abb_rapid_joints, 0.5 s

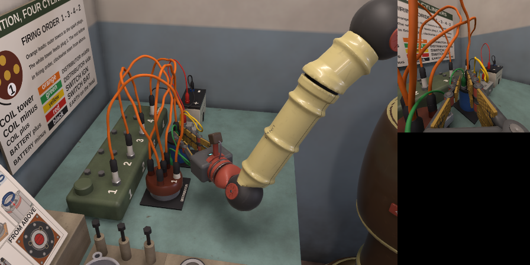R joints 24 29 85 36 -104 80 -30, 498 -494 913, -11 -99 -3, -99 11 3, 18. Torso joints 266. Base. Camera 969 184 1471, -51 -65 -55, -78 62 0
MoveAbsJ [23.7,29.2,84.7,36.1,-104.5,79.6,-30.3], vmax, fine, tool0;
g_MoveTo 17.8;
Set_torso [265.6];
Set_base [0.0,0.0,0.0];

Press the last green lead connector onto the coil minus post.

MoveAbsJ [15.3,7.5,91.6,52.7,-96.4,71.9,-29.4], vmax, fine, tool0;
g_MoveTo 57.8;
